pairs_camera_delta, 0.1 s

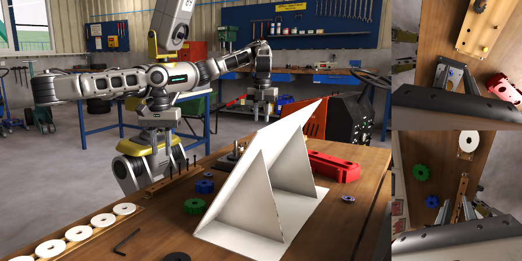R -97 57 914, 3 97 25, -98 -2 19, 28. L 258 -48 1269, 2 97 24, 87 10 -48, 32. Base. Camera 412, -2 -97 -25

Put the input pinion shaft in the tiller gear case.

R: position x=+0 y=+0 z=+0 rotation rx=+0.0 ry=+0.0 rz=+0.0 | L: position x=+32 y=-18 z=+38 rotation rx=+0.7 ry=-0.4 rz=-0.2 | base forward=+0 left=+0 turn_left=+0.0
